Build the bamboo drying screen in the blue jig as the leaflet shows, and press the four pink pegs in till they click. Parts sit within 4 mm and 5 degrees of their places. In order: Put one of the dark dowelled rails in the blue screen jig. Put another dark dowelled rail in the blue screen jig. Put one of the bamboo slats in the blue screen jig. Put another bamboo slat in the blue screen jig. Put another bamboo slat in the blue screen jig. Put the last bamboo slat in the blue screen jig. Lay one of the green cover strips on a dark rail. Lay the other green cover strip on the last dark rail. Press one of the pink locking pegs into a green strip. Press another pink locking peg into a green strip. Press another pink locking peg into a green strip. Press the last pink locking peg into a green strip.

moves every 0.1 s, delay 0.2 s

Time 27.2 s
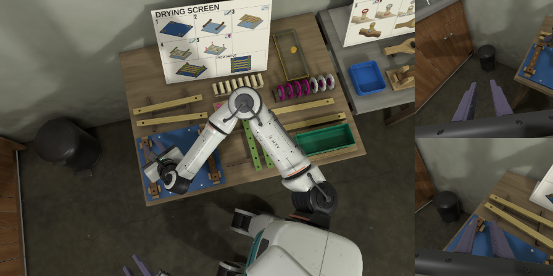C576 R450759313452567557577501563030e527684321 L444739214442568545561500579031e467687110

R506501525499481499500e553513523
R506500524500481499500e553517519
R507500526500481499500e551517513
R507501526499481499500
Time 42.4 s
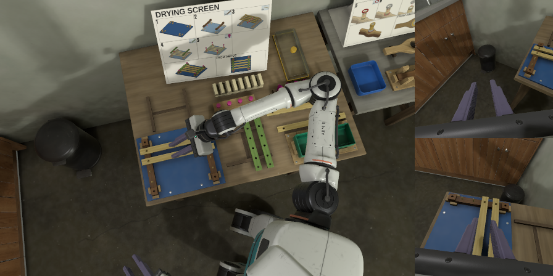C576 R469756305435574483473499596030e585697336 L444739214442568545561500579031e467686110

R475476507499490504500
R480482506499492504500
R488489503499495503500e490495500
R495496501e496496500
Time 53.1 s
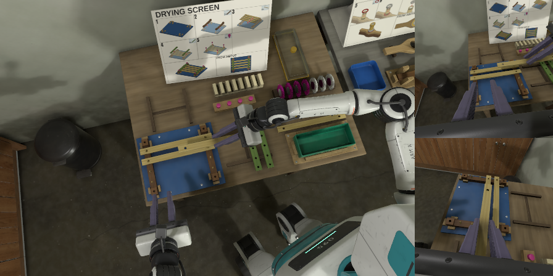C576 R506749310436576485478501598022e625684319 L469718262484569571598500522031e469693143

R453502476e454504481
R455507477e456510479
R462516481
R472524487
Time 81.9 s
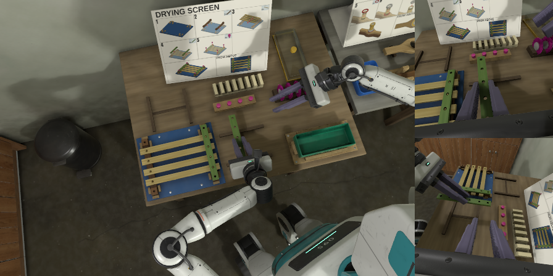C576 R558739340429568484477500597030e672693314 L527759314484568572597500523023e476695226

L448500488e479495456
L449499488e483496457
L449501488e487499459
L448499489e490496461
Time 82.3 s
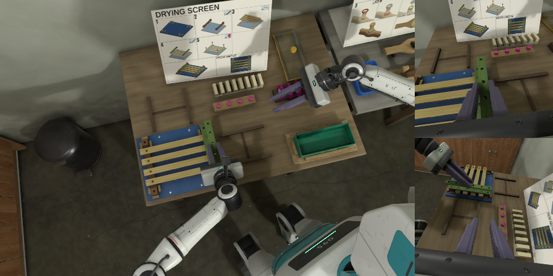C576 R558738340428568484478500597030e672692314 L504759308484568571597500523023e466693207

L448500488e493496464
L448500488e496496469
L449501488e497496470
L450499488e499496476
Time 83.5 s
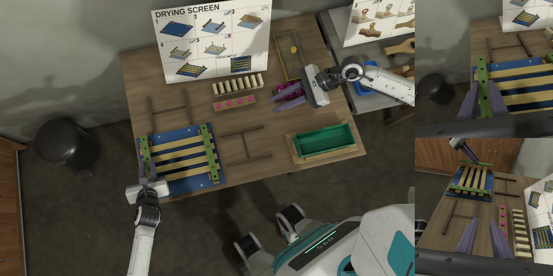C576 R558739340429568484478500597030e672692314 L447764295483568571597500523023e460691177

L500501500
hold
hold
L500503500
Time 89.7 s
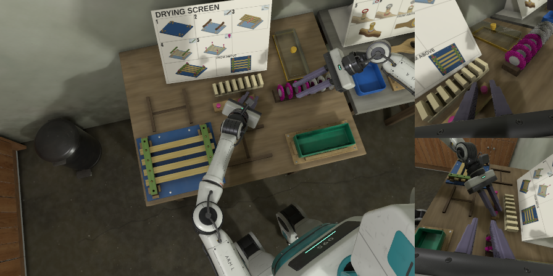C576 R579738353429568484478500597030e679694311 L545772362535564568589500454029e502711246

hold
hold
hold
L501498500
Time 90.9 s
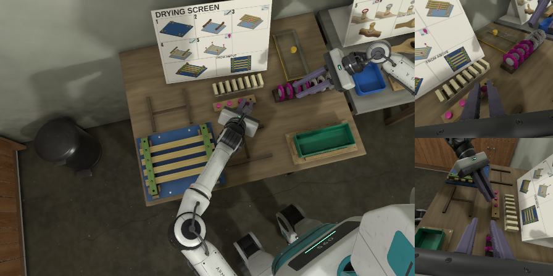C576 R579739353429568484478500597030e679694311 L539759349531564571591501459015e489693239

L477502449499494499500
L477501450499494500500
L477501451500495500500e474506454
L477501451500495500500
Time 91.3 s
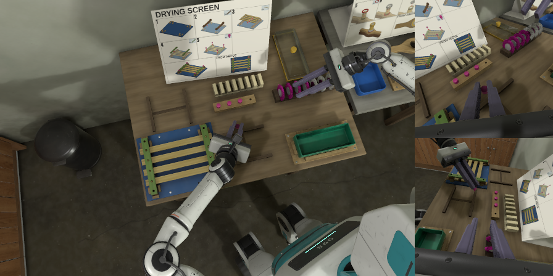C576 R579739353429568484477500597030e679694311 L529759327525564573595500468015e473690221

L477501451499494500500
L477501451499494500500
L479501455500495500500e490504451
L481502460500496500500e494500455
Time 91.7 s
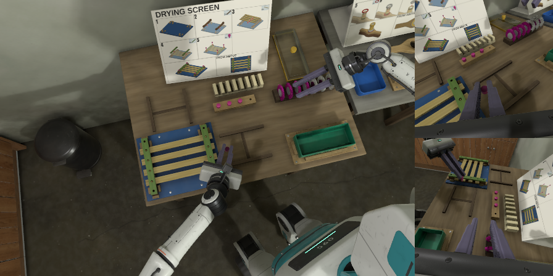C576 R579739353429568484478500597030e679694311 L519759305519564575597500476015e463694200

L484503467499496500500e497502462
L487503474499497500500e499504468
L491505483499498500500e500502480
L495506490
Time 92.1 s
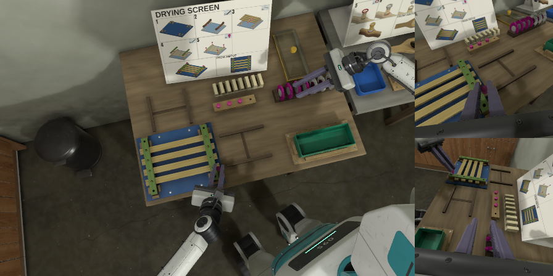C576 R579739353429568484478500597030e679694311 L511759289514564576598500482015e460695180

L497504495
hold
hold
hold
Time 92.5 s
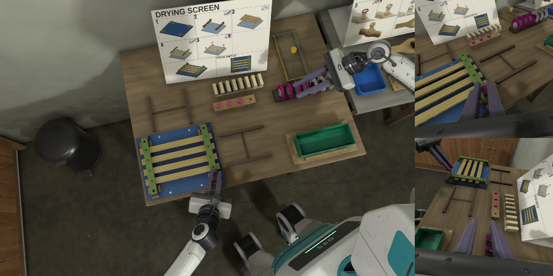C576 R579739354429568484478500597030e679694311 L509761285513564576599500483015e460696174

L500502500
L500504500
L500506500
L500507500
L500507500
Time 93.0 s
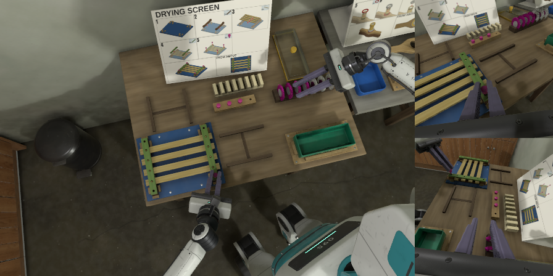C576 R579739353429568484478500597030e679694311 L509762285513564576599500483015e460696174

L500507500
L499509499
L499512498499499500500
L499513497498499500500
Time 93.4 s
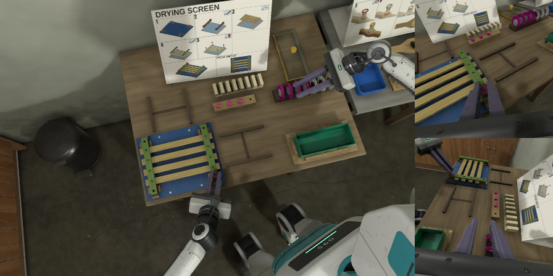C576 R579738353429568484478500597030e679694311 L509765285513564576599500483015e460698174

L499515497497499500500
L499514497
L499511497
hold
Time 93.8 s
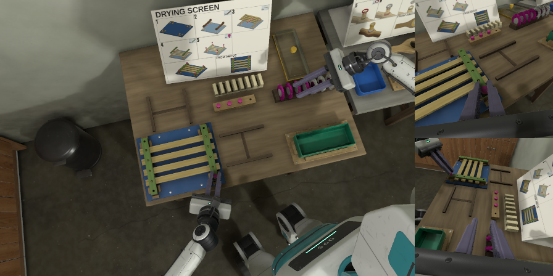C576 R579738353429568484478500597030e679694311 L509767284513563577599500484015e460700174

hold
L499506499497500500500
L500501501498500500500
L500499501499500500500
L500498501
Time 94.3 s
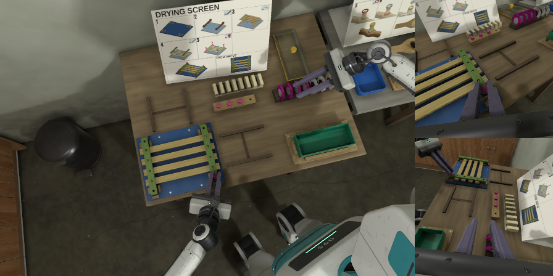C576 R579739353429568484478500597030e679694311 L509767284513563576599500483015e460700174

hold
L500498501
hold
hold
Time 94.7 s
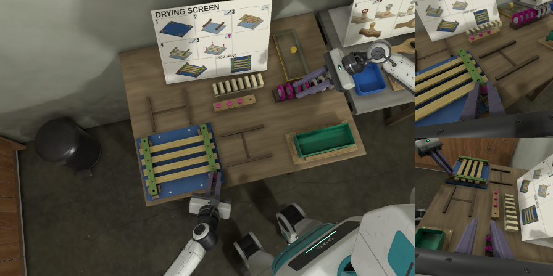C576 R579738353429568484478500597030e679694311 L509766285513564576599500483015e460699174

L500501500501500500514
L500502500500500500500
L499502500
L500500501
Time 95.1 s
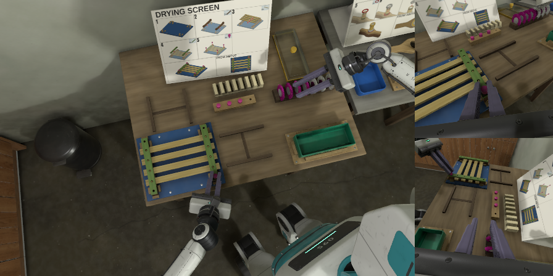C576 R579738353429568484478500597030e679694311 L509766285513564576599500483017e460700174

L501490504
Re499500500 L502481511500501500500e499485511
L506482527500502500500
L508489542499503500500
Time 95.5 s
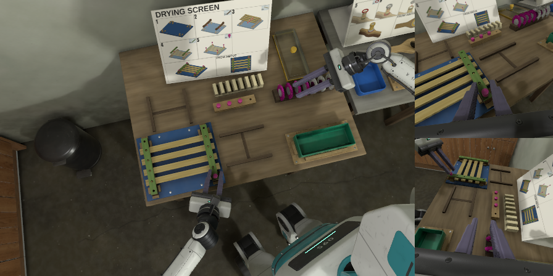C576 R579739353429569484478500597030e679694311 L509763286513564576599500483029e460699175

L510495549498504500500
L511498551499504501500e511488554
L510499551500504501500
R500500500 L510500551499504500500
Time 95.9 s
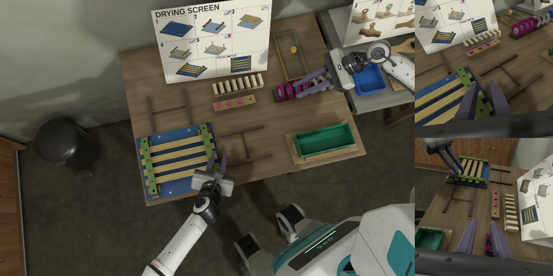C576 R579739354429569484478500597030e679694311 L513759304517566574598500478029e462693192

L510500551499503500500
L510500551499503501500e526490546
L509501551499504501500e529493544
L509499551500504501500
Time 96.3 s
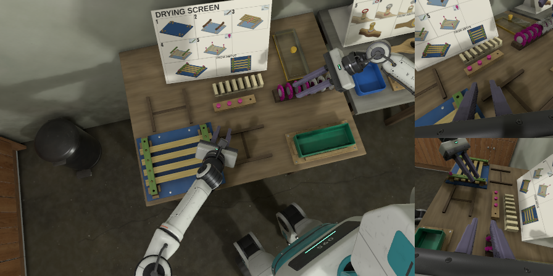C576 R579739354429569484478500597030e679694311 L518759327521567571596500473029e469688214

L508500545500503501500
L507501538500503500500
L505501530500502500500
L503501521
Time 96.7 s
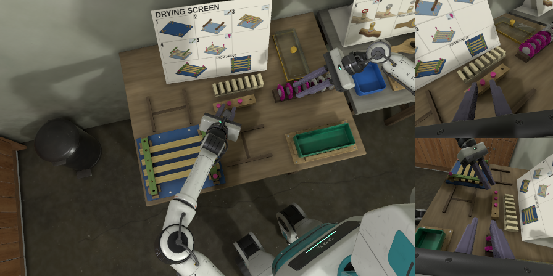C576 R579738354429569484478500597030e679694311 L522759348524568569594500467029e482689231

L501501511
hold
hold
L499500500
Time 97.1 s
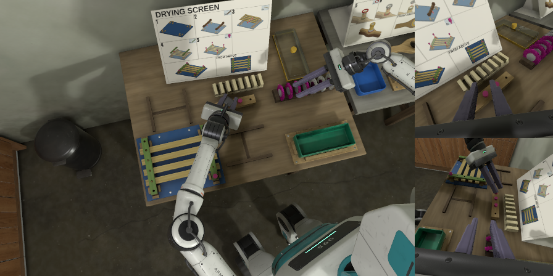C576 R579738354429569484478500597030e679694311 L523759355525568569594500466029e488695238

L499502501500501500500
L500510503
L502519504500500500500
L502523504500499500500
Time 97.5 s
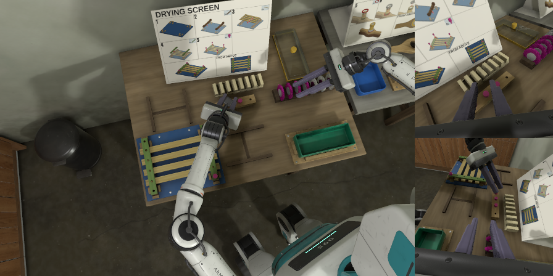C576 R579738353429568484478500597030e679694311 L523760356525568569594500465029e488696238

L501522503
L500518502
L499512501
L500507500
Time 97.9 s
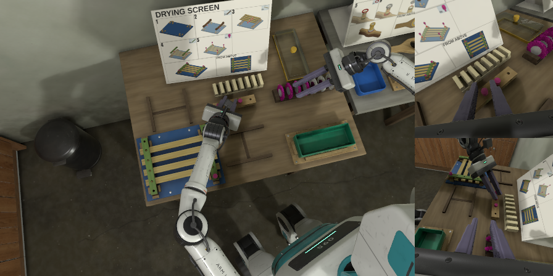C576 R579738354429568484478500597030e679694311 L524769357525568569594500466029e491702240

hold
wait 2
L500499500500500500471
hold
L500500500
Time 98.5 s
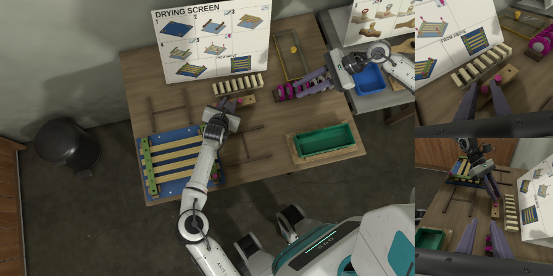C576 R579738354429568484478500597030e679694311 L523772357525568569594500466029e492704240

hold
hold
hold
L500495500
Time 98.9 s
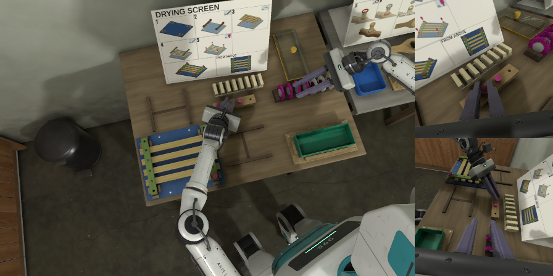C576 R579738354429568484478500597030e679694311 L523772357525568569594500466015e491704240

L499485500
L493476494500499500500
L484472481500496500500
L474476470500493500500
L468486462500492500500e473463469
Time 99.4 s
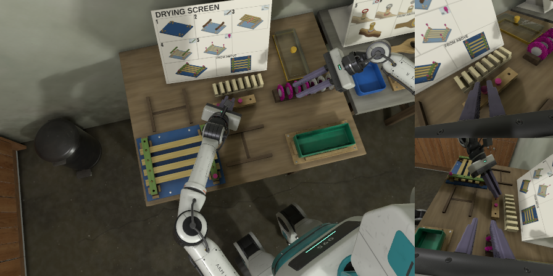C576 R579738354429568484478500597030e679694311 L522766356524568569594500467015e489700239

L466496458499491500500
L465500457499491499500
L465501457499491499500
L464502457499491500500
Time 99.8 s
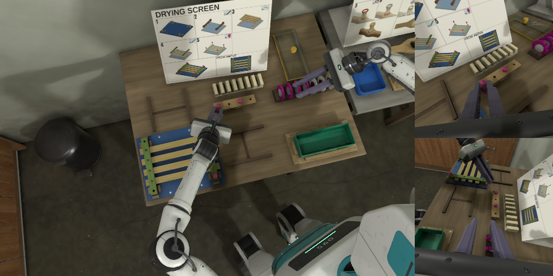C576 R579739354429568484478500597030e679694311 L509759341515568572598501478015e478684226

L464501457500490500500
L464501457500490500500e481504455
L464501458499490500500e485503456
L465501458499491500500e488504455
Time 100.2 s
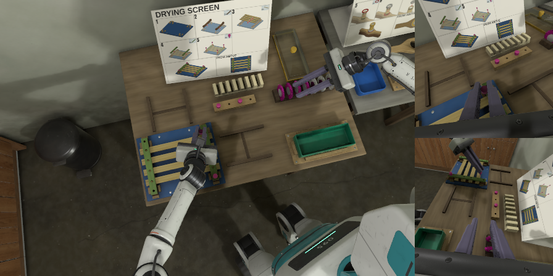C576 R579738354429568484478500597030e679694311 L494759322505568573600500492015e467684207

L464501457500491500500e491504452
L464501457500490500500
L464501458499490500500
L465501458499491500500e500514451
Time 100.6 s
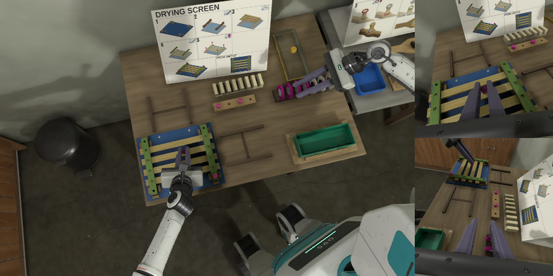C576 R579739354429568484478500597030e679694311 L478759303495568574600500507015e462685187

L466501460500491500500e503514453
Re500502500 L469501463500491500500
L474501469500493500500
L479502474499495500500
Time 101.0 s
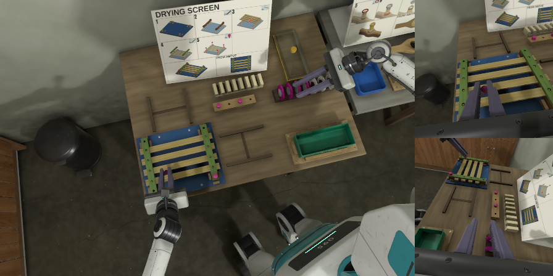C576 R579738353429568484478500597030e679693311 L463759285485568572598500521015e462691166

L484503481499496500500
L489505488500497500500
L494505494500498500500
hold
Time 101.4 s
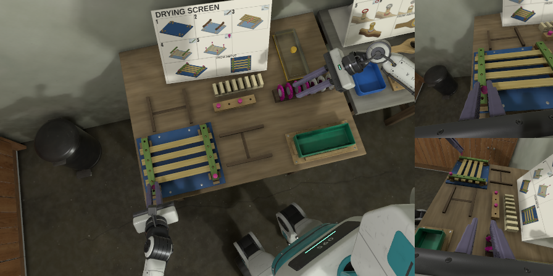C576 R579738353429568484478500597030e679694311 L453760273479568570596500529015e464694154

hold
L500500500
hold
L500501500
L500502500
L500504500
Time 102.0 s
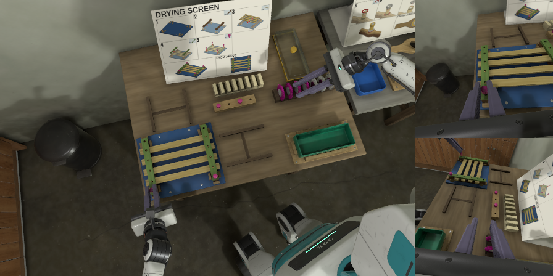C576 R579738354429568484478500597030e679694311 L452761272477568570595500531015e465695152

L500506500
L500507500
L500508500
L500508499
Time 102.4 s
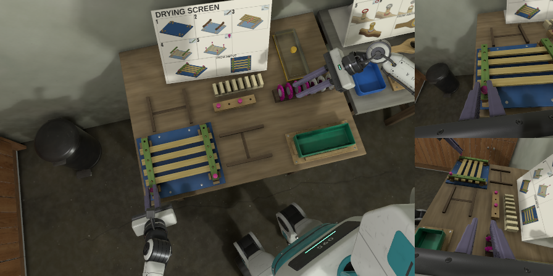C576 R579738354429568484478500597030e679694311 L452763271477568570595500531015e465695153

L501508499499500500500
L501510497
L501514496497499499500
L501516496
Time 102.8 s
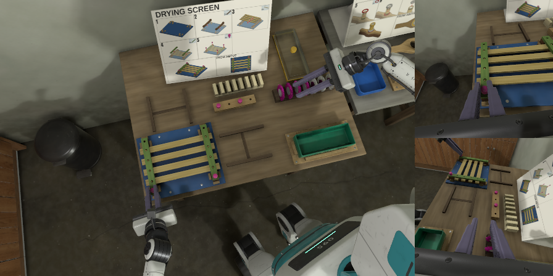C576 R579738353429568484478500597030e679694311 L452765271477568570595500531015e464695153

hold
hold
L500505499498500499500
L500501500499500499500
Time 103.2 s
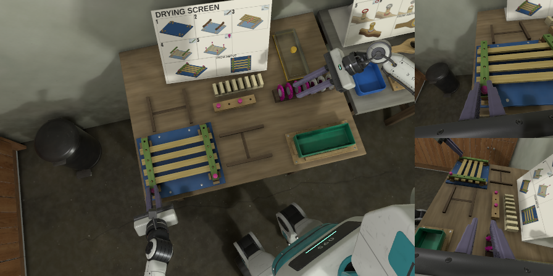C576 R579738353429568484478500597030e679694311 L452767271477568570595501531015e464696154

L500499501
L500497501500500500500
hold
hold
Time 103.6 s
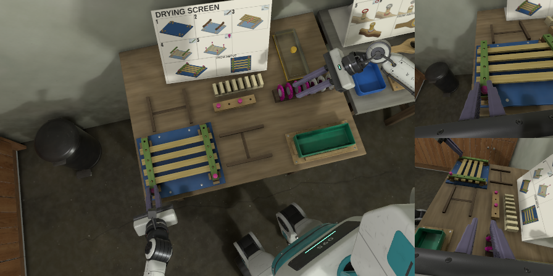C576 R579739354429568484478500597030e679694311 L452767271477568570595500531015e464696154

hold
L499501500500500500514
L499502500
hold
L500499500
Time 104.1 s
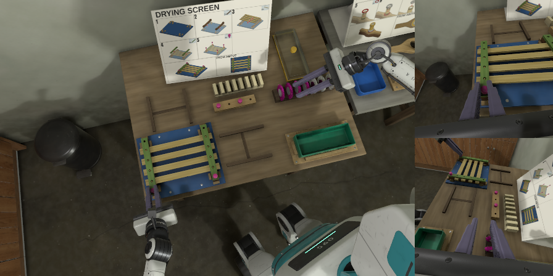C576 R579738353429568484478500597030e679694311 L452766271477568569595500531015e464696154

L500487501
L502474502
L508465510500503500500
L516464522500505500500
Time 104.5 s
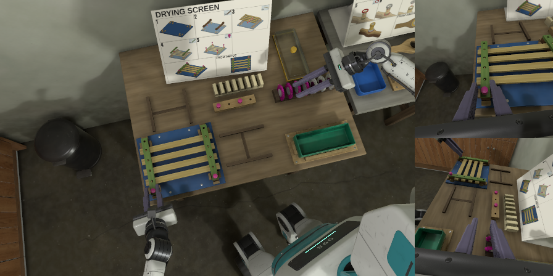C576 R579738354429568484478500597030e679694311 L452764272477568570595500531029e464695153

L525474534500507500500
L531487541501509501500e492486541
L533496545501510500500
L533498546501510500500
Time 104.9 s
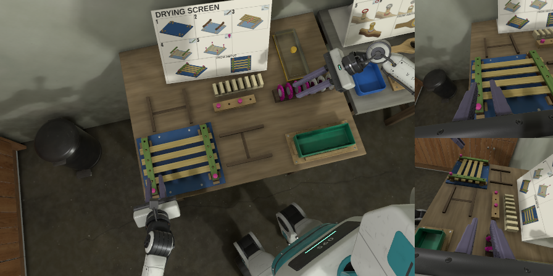C576 R579738353429568484478500597030e679694311 L459750280482568571597500525029e463692159

L533500545501509500500
L534500545502509500500e502493548
L534500544502510500500
L533499545501510500500
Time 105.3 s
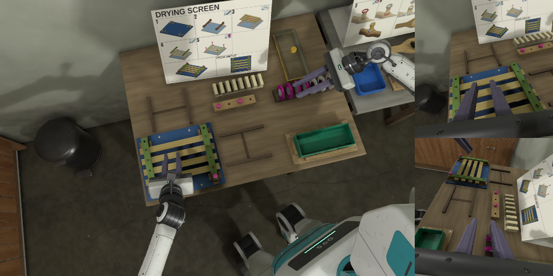C576 R579738354429569484478500597030e679695311 L473749300492567574599500510029e461687180

L533500545501510500500
L534500545502510500500e514499545
L534500544502510500500e517499544
L533499544501510500500
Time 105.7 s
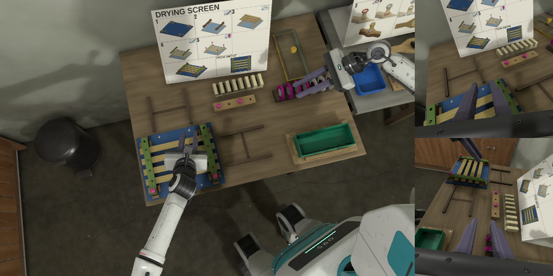C576 R579739354429569484478500597030e679694311 L488749320503566575600500495029e464685200

L532501544501509500500
L531504543501509500500
L527511537502508500500
L520518528502506500500
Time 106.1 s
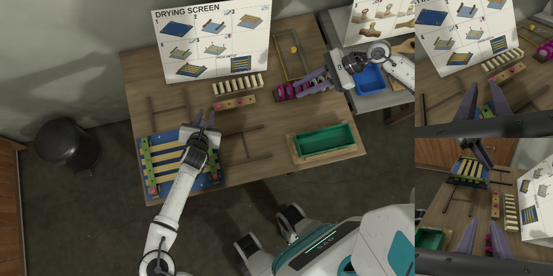C576 R579738354429569484478500597030e679694311 L503750340515565574598500481029e473687220

L510521516501503500500
L502520506
L499512501
hold
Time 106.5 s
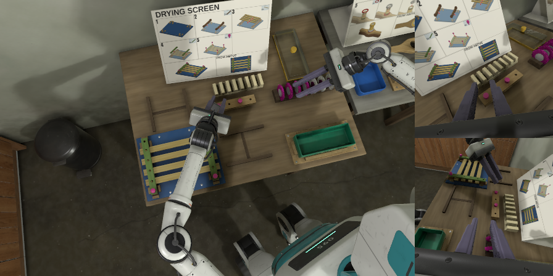C576 R579739354429569484478500597030e679694311 L512756352522565573596500471029e481696231

hold
L500510502
L501520505
L502524505
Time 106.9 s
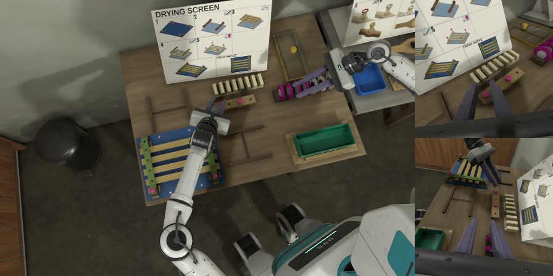C576 R579738354429568484478500597030e679694311 L512759353522564573596500471029e481698232

L501522503
L500517501
L500512500
L500507500
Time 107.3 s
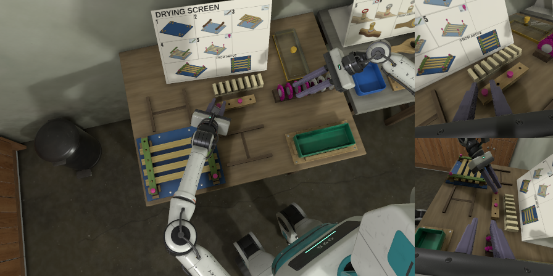C576 R579738354429568484478500597030e679694311 L513769354522564573596500471029e484704234

hold
hold
hold
L500500500500500500471
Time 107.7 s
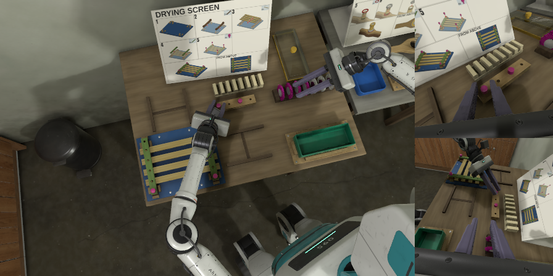C576 R579738354429568484478500597030e679694311 L513772354522564573596500472029e485706234

hold
hold
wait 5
L500495500
L500486500
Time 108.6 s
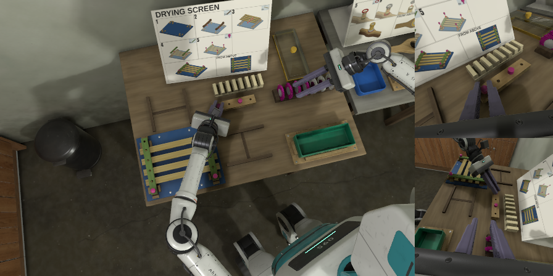C576 R579738354429568484478500597030e679694311 L513772354522564573596500472015e485706234

L498473499
L495461497
Re500501500 L486458493500498500500e488471489
L473464486500495500500
